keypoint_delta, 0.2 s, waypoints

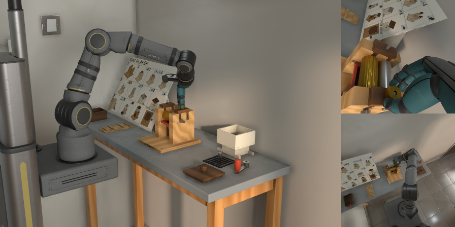R 39 447 1650, 0 100 0, -1 0 100, 18, tips 12 24 104, 20 54 105, 5 55 105. Base. Camera 610, 0 28 96, 100 1 0

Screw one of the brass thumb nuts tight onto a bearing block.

R501500500487499519511499481t502513496i499494498m500493497 B500500500
